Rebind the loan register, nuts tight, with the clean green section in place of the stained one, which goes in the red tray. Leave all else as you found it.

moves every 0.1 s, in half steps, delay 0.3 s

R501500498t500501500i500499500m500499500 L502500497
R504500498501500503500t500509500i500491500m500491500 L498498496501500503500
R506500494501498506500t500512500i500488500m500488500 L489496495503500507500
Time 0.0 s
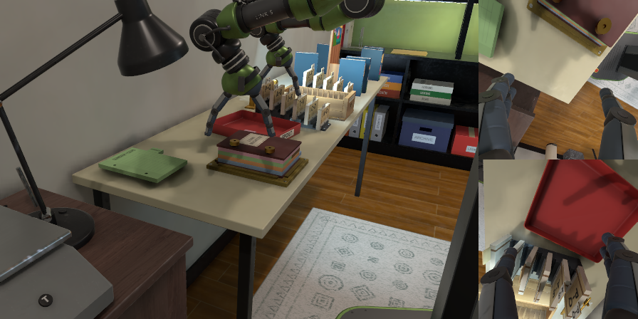C523 R534588609500600500400500502126t500425646i512574647m488574647e585511562 L501582485500600500600500497126t500575645i512426647m488426647e555489454

R515500488501496513500t500511500i500489500m500489500 L475492491506500513500
R523500482502494520500t500510499i500490499m500490499 L458486488508498521500
R537500471500488522500t500511500i500489500m500489500 L443480478511498531500
R548500462503476518500t500511500i500489500m500489500 L428474471513498539500
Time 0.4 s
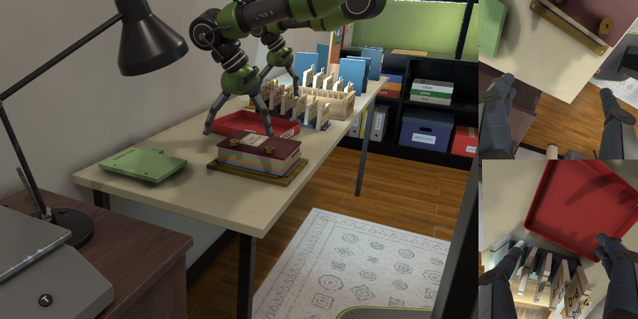C523 R534588609498600500400498502112t500435646i512564647m488564647e586512561 L500582485498600501600502497126t500575645i512426647m488426647e556490453

R558498449504466512500t500512500i500488500m500488500 L429472459513498544500
R565500442507460507500t500511500i500489500m500489500 L437470450512498545500
R570500438508458503500t500511500i500489500m500489500 L455468441510498544500
R574502436508458503500t500511500i500488500m500488500 L473466431509498546500
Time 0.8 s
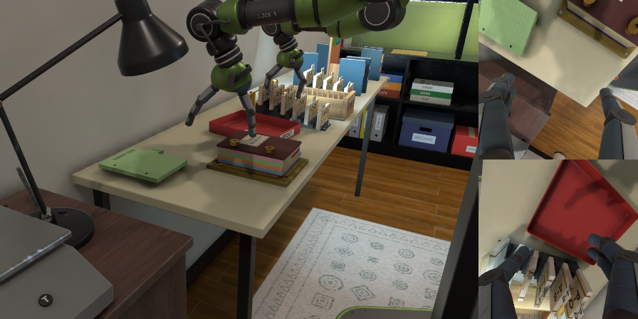C523 R540588604486599500401486492088t500447646i512552647m488552647e598518554 L489578482479598507598521499126t500575645i512426647m488426647e561497448

R574502436506458502500t500512500i500488500m500488500 L499466419506498546500
R573504437506458502500t500512500i500488500m500488500 L527470408503496544500
R562504447506458499500i500493500m500493500 L558476404500496540500
R548506457505458496500t500510498i500492499m500492499 L585486407499496532500
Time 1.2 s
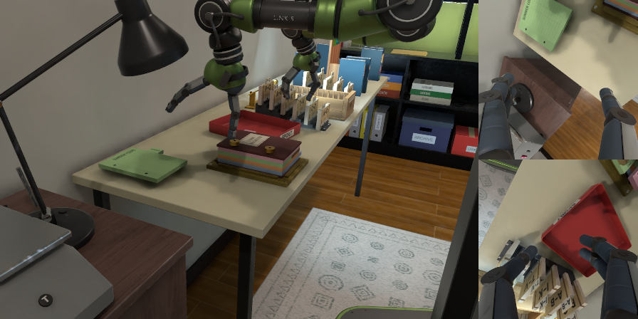C523 R552587593484599501407485467062t500460646i512539647m488539647e615523541 L480572471454588512589546502126t500575645i512426647m488426647e571507440

R538506467505458492500t500504500i500496500m500496500 L601494415496498526500
R532506473505458489500t500510497i500492498m500492498 L612500424495498518500
R529506473503458488500t500520493i500484495m500484495 L616502434494498513500
R530506474502458489500t500505499i500496499m500496499 L620504441496498510500
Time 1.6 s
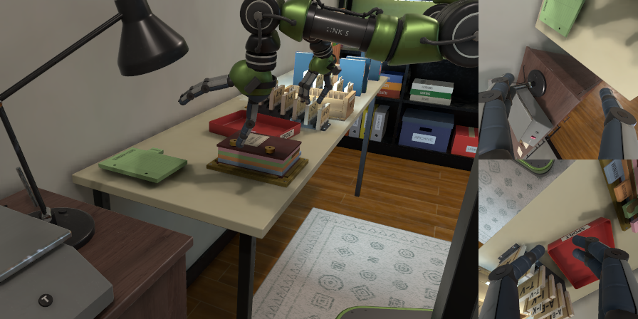C523 R562588584485599500418487444040t500472645i512528647m488528647e629524532 L490567455435575512576565504126t500575645i512426647m488426647e594519430

R532506473502458489500t500493502i500504501m500504501 L623504448496498507500
R532506473504458490500 L628504451495498504500
R532508473504460490500i500506502m500506502 L629502457493498500500
R527508477504466490500t500497501 L629502461
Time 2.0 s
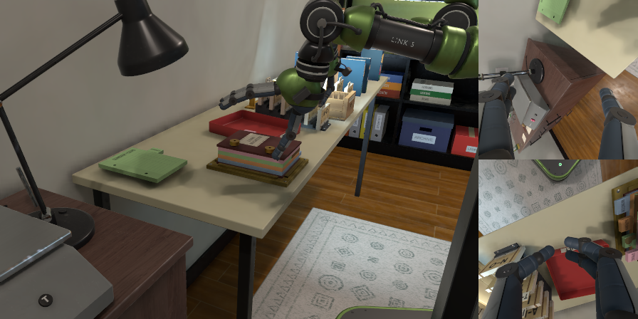C523 R568589580492600499435494424017t500484642i512518644m488518644e636523529 L510567443429570509570571503126t500575645i512426647m488426647e619524425

R521506482503474492500 L629502465495498497500
R515504488502482497500 L629502468495498492500
R507504493501488498500 L630502474495500490500
R505504496 L631502477494500487500
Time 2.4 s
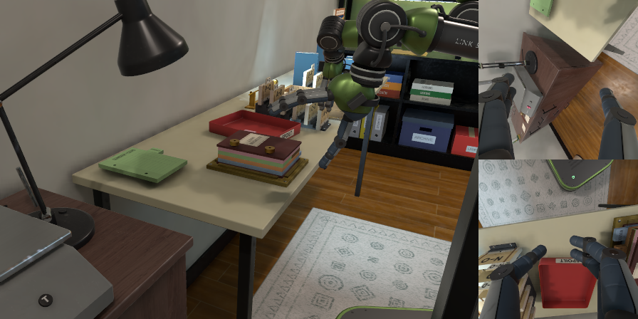C523 R573590575499600500456499410036t500473645i512526647m488526647e644521526 L536567435429570506570571501126t500575645i512426647m488426647e648520421

L631502477495500485500
L630502478497500486500
L623502478497500486500
L613502482496500488500
